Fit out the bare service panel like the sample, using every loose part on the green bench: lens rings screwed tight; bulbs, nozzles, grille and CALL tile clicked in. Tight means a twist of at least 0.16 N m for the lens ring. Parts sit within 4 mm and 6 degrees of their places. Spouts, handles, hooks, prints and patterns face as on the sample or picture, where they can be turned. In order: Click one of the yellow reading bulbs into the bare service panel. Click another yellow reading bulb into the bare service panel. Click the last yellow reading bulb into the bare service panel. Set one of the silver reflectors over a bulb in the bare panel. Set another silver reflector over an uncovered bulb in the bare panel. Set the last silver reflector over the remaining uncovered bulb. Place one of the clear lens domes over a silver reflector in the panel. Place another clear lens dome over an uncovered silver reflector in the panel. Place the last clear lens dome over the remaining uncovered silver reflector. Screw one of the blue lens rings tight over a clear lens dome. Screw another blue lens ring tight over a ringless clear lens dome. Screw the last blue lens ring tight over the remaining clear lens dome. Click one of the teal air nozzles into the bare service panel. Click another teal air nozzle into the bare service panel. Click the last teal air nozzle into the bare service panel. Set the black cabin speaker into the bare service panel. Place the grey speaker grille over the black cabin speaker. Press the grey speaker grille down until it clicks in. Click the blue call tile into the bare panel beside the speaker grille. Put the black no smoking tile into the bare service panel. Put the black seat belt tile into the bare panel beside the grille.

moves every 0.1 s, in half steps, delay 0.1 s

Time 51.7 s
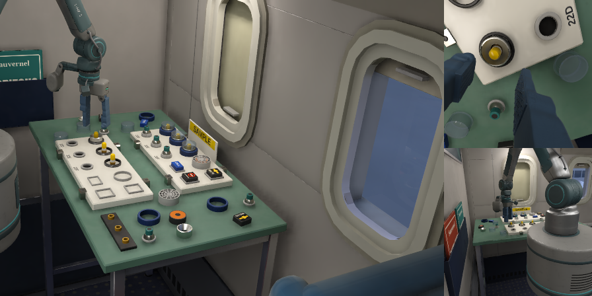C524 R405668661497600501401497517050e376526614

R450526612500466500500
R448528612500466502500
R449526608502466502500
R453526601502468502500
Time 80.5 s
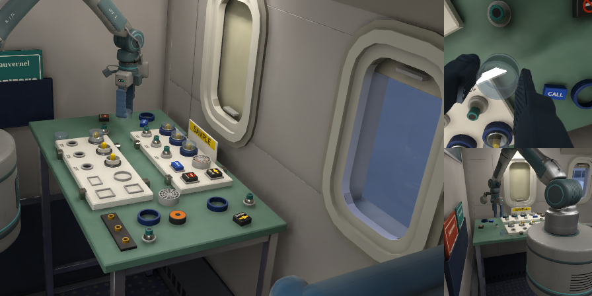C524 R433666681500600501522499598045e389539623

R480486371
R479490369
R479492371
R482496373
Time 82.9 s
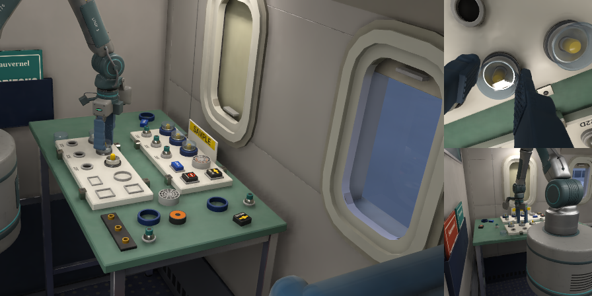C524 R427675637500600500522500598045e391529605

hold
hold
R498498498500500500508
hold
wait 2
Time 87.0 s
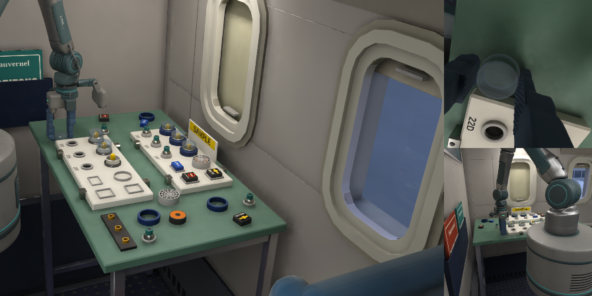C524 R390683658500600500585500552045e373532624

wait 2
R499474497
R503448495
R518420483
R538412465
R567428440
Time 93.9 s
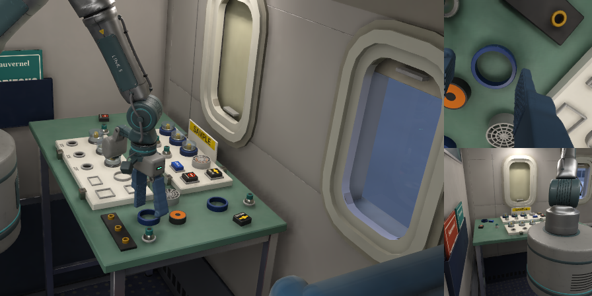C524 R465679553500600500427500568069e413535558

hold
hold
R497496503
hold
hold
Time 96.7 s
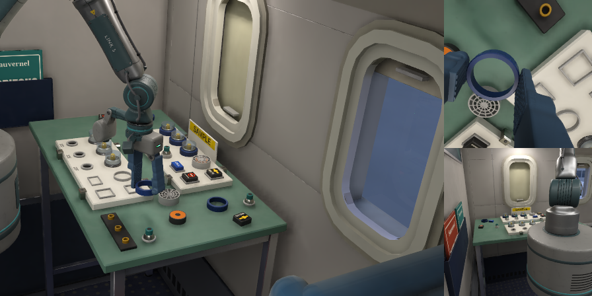C524 R459667565500600500408500540056e402526565

R444494603500418500500
R442496600502418501500
R442498602502418502500
R442498603502418500500
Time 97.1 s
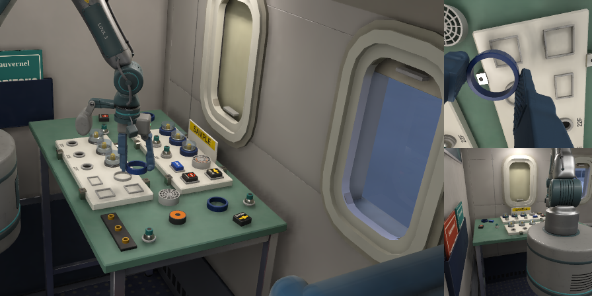C524 R448667585500600500401500484056e396523575

R442498602502418500500
R443498601502418501500
R444498602502418501500
R445498603502418501500
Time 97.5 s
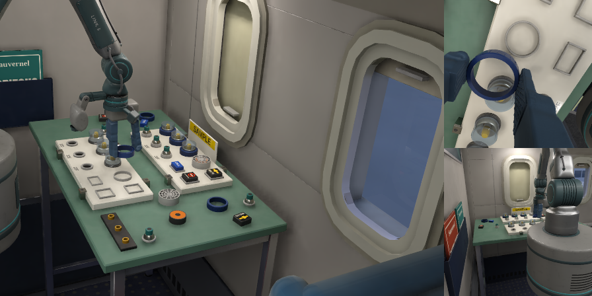C524 R437667605500600499426500433056e391521585

R443498602501418501500
R444498601501418502500
R445498602503418501500
R446500602503418501500
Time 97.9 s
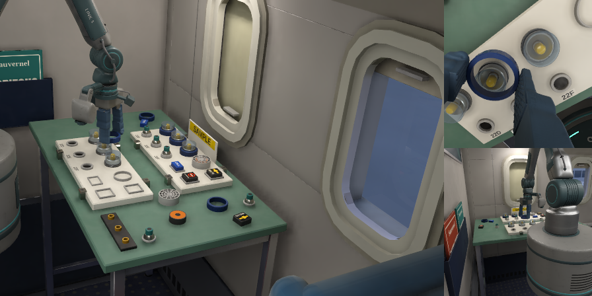C524 R426666626500600499474499404056e385522596

R447504597502422501500
R457508578502436502500
R469512554502456502500
R485508528502476500500
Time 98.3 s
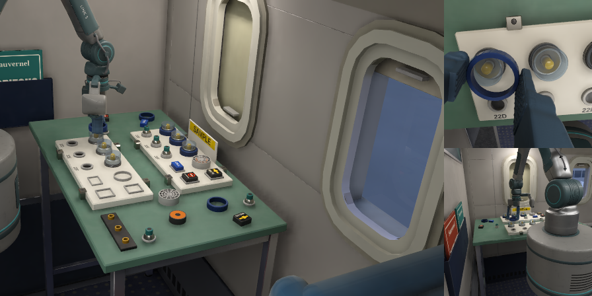C524 R417668642500600499518499402056e382524605

hold
hold
hold
hold
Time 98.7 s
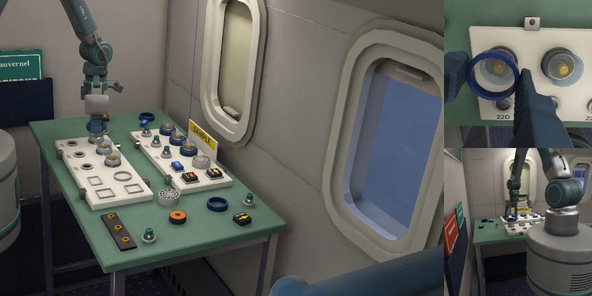C524 R417669643500600500522500402056e382524605

hold
hold
R501498496
hold
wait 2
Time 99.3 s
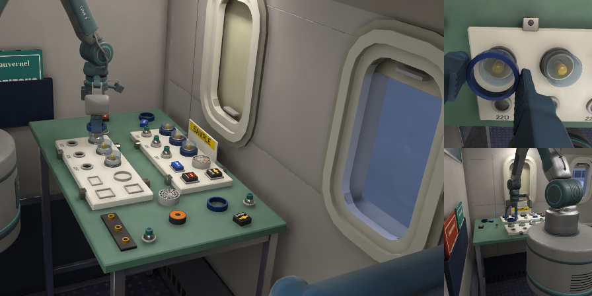C524 R417669643500600500522500402056e382524605

R500502498
R500506498
R500512498
R498516498
R498520498
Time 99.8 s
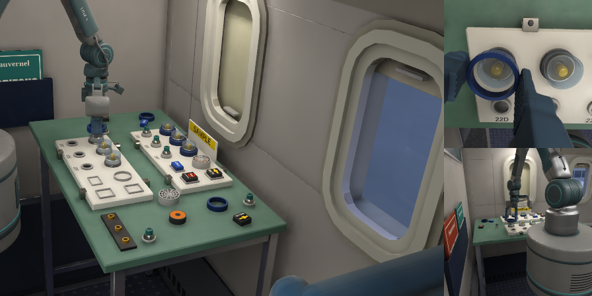C524 R417671643500600500522500402056e383526607

R498522498
R498522498
R498520498
R498516498
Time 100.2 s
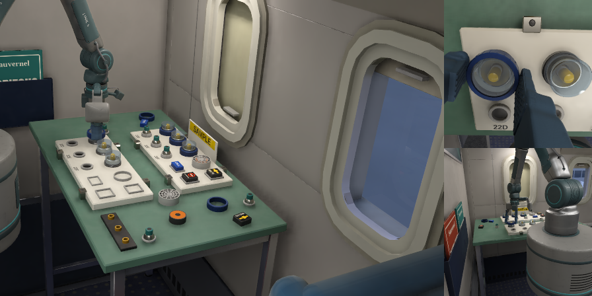C524 R417675643500600500522500402056e386528609

R500514498
hold
hold
R493500496500528500500
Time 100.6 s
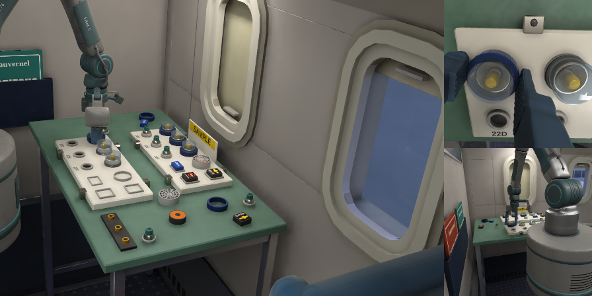C524 R417678643500600500522500403056e387529610

R486500497500558500500
R478500500500590500500
R474500505500612500500
R473500511500624500500
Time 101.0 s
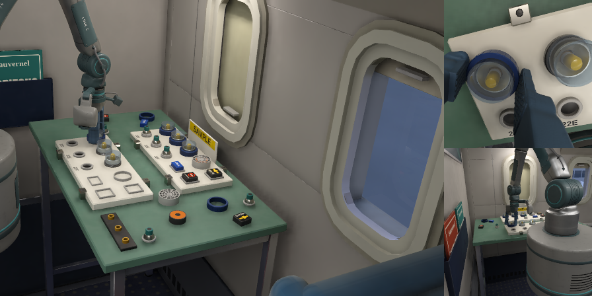C524 R414678643500600500479500402056e385529611

R476500516501626502500
R480500521503626501500
R485500525503628500500
R492500529502628501500
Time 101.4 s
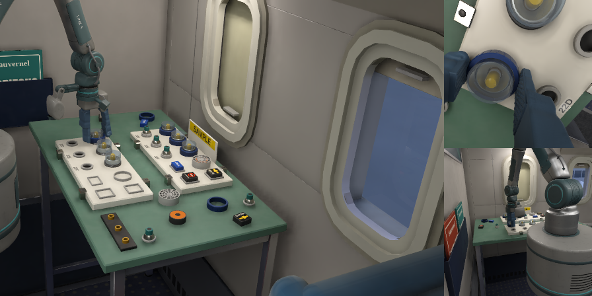C524 R409678646501600499412500453056e382529614

R499500530502626501500
R505500529502626498500
R512500527504626498500
R520500526503628497500
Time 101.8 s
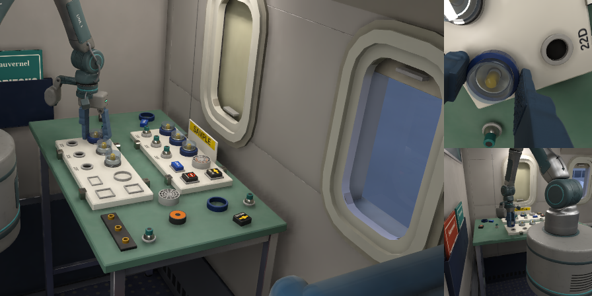C524 R408678652499600499407500538056e382530616

R525500521501628497500
R529500515500626497500
R531500508500626497500
R534500502499626497500
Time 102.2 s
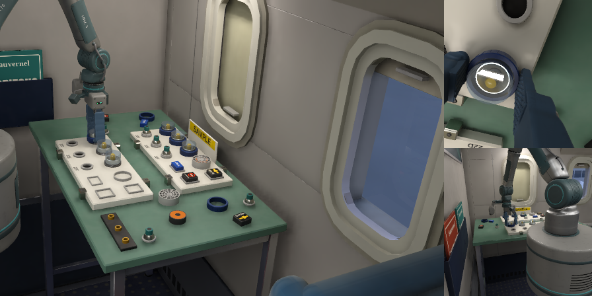C524 R413678656499600500470500595056e384532617

R534500495498626498500
R532500487498626496500
R528500481497626497500
R523500475497626499500
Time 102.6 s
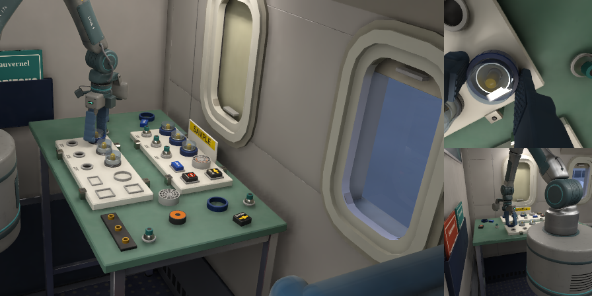C524 R419678656499600501554500584056e387533616

R519500472497622500500
R514500473497604500500
R507500477498578499500
R505500485498544499500
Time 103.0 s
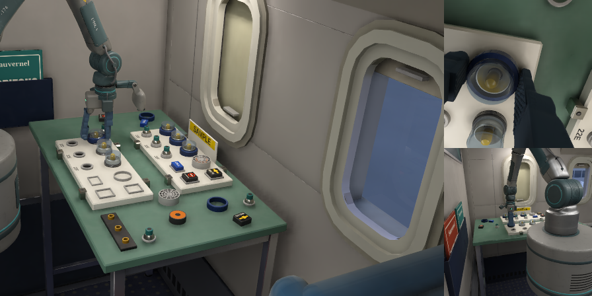C524 R422678652500600501597500523056e389532614

R501500492498518500500
hold
hold
R500498498
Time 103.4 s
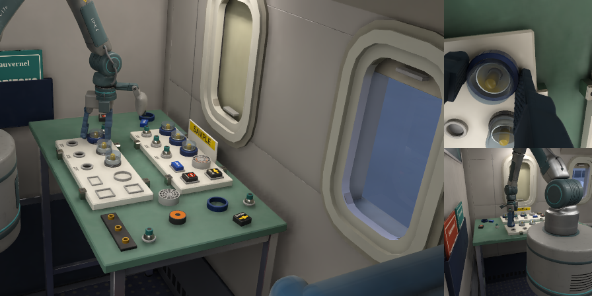C524 R422678651500600500600500510056e389532614

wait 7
R498498498500500500510
R498498498500500500507
hold
hold
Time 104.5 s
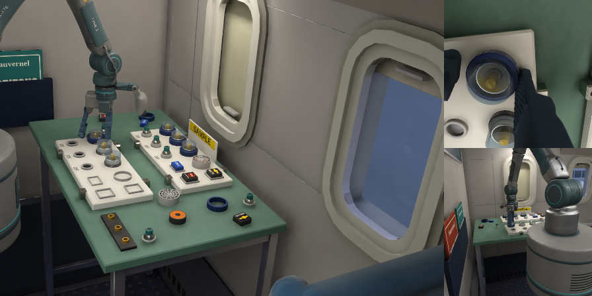C524 R422678651500600500600500509066e389532614

hold
R500498502500484500500
R503498508500458500500
R500498516500426500500
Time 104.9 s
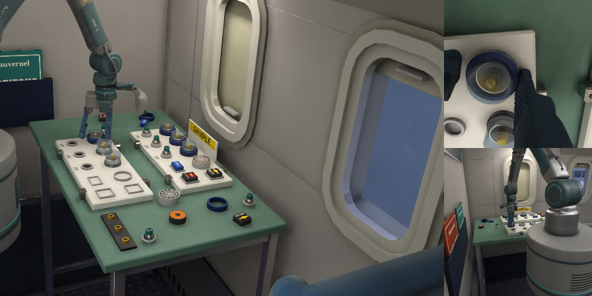C524 R423678652500600500598500522063e389533614

R491496523500400500500
R481496523500382500500
R476496520502376501500
R472498515501376501500
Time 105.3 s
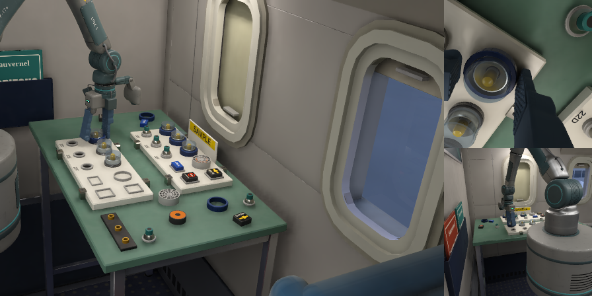C524 R420678656500600500556500583063e387533617

R470498508501378502500
R467498502500378500500
R467496495502378500500
R469496487502376500500
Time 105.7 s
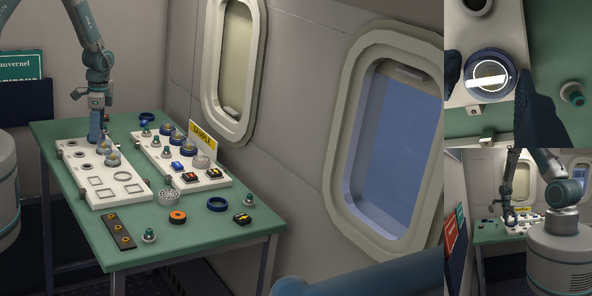C524 R413678657501600500475500597063e383532618

R472498480501376502500
R474498476499378502500
R479498472499378502500
R487496467500376500500
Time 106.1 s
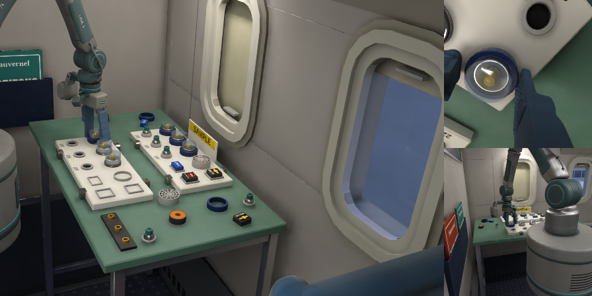C524 R408678653500600500410500545063e381530616

R494498465500376500500
R502498465500378500500
R507498466500378500500
R514496470500378500500
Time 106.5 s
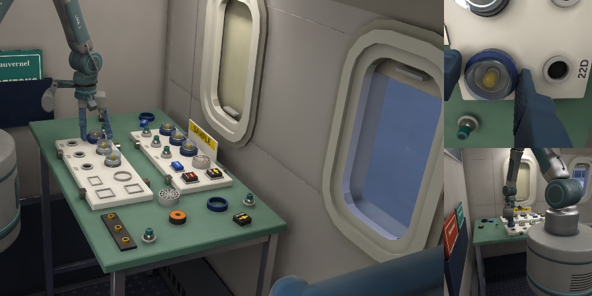C524 R408678647500600500408500462063e382529613

R518498473500376500500
R523498477500376500500
R527498483500376500500
R528498488500390500500
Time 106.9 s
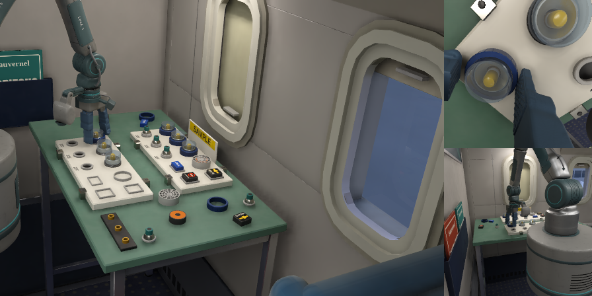C524 R413678643500600501468501405063e385528611

R523498494499410498497
R516498500500436498500
R510496504500456498489
R504498504500476500500
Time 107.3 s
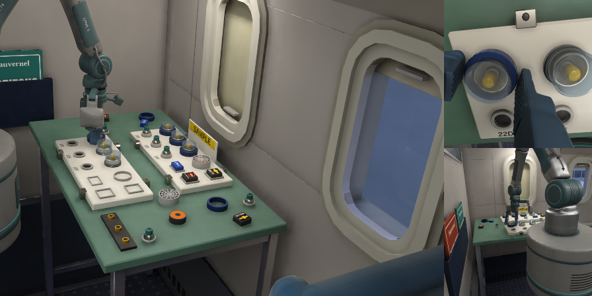C524 R417678643500600500517500402057e387529610

R500498500500490500500
hold
hold
hold
R492498498500526500500
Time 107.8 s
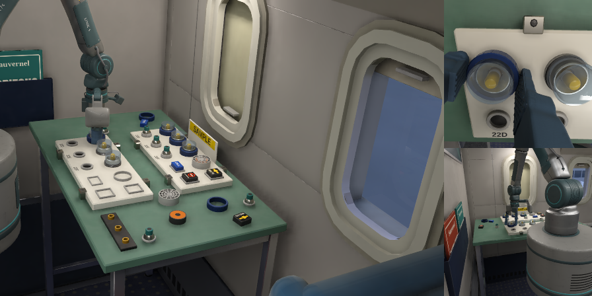C524 R417678643500600500522500402056e387529611

R484498496500556500500
R476498500500590500500
R472498505500612500500
R471498511500624500500
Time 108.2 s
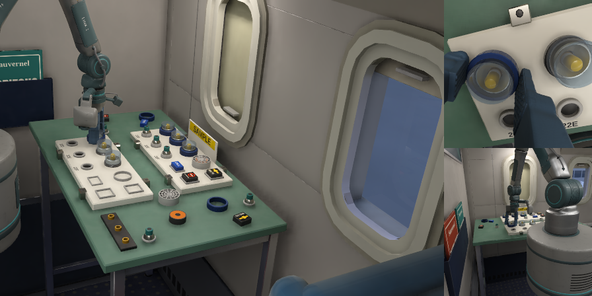C524 R414678643501600500478500402056e385529611

R472498518501626502500
R477498523502626503500
R482498528503626503500
R490498532502626501500
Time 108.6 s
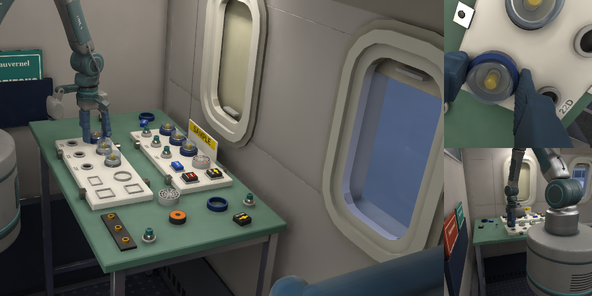C524 R409678646501600499411500454056e382529614

R498498533502626501500
R505498533504626501500
R512498531504626500500
R518498528504626499500
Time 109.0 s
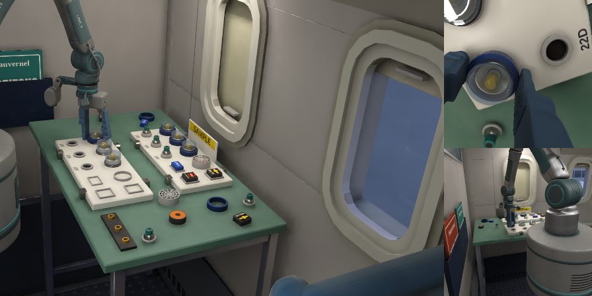C524 R408678652500600499408500538056e382531617

R524498523503626496500
R529498518502626496500
R533498512502626497500
R535498505502626496500
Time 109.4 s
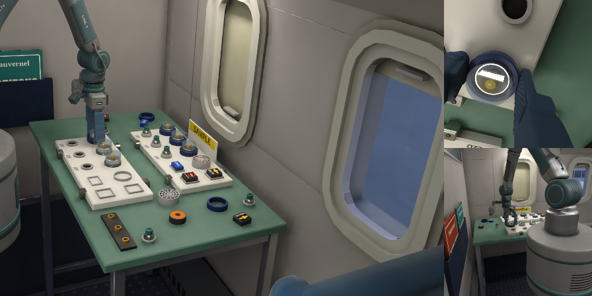C524 R412678656499600500469500595056e384532618

R535498497499626496500
R534498489498626496500
R531498482497626497500
R526498476499626498500
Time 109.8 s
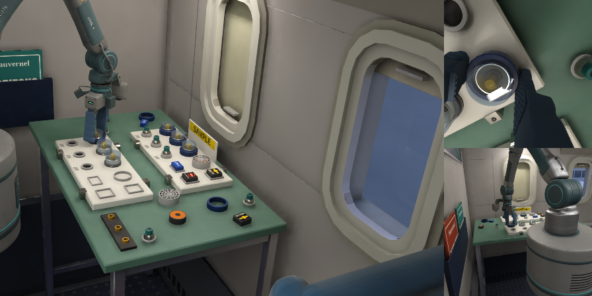C524 R418678656499600501553500585056e387533616

R522498473499622498500
R514498473498604499500
R507498477496580498500
R505498485496546499500
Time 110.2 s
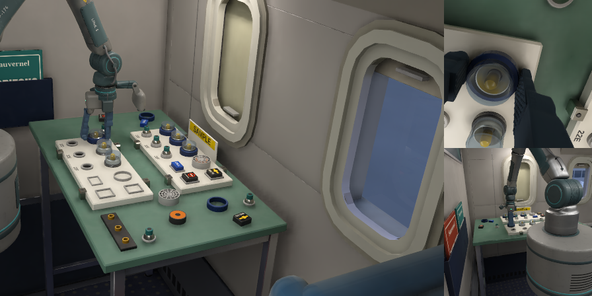C524 R422678652500600501597500523056e389533614

hold
hold
hold
R500498498500500500500
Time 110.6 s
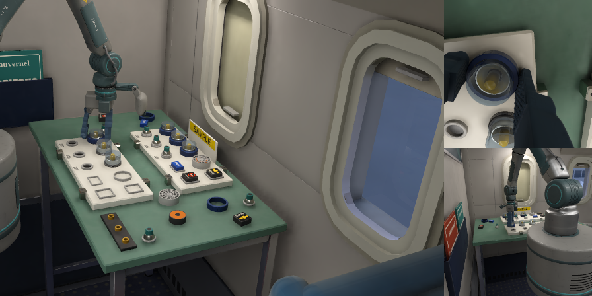C524 R422678651500600500600500509056e389533614

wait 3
R500498498500500500510
R500498498500500500507
hold
hold
R500496500500490500500
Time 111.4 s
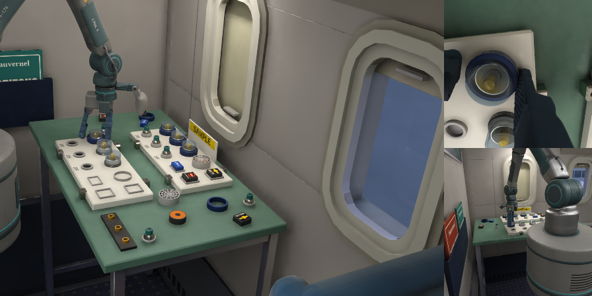C524 R422678651500600500600500509063e389533614

R501496506500466500500
R501498512500436500500
R492498519500406500500
R484498524502386501500
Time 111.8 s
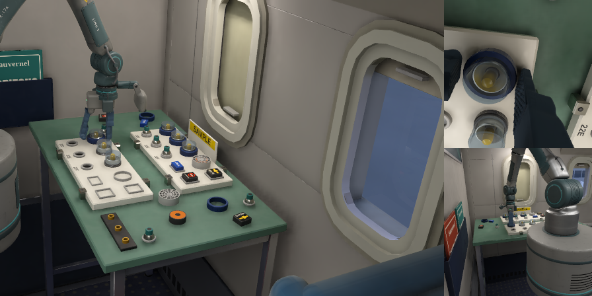C524 R422678653500600500588500547063e389533616

R476496524502378501500
R473498517502378501500
R470498510500376500500
R469498504500376500500
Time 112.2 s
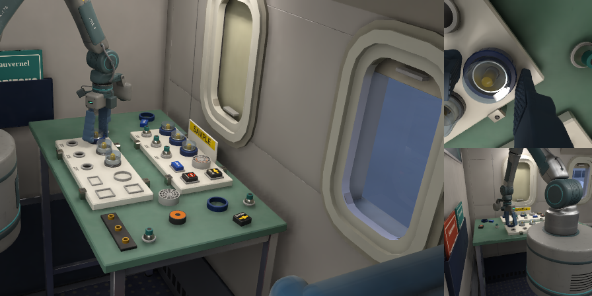C524 R417678657500600500523500597063e386533618

R467496498500376502500
R466496488500378502500
R469498481502378502500
R473498477502378501500
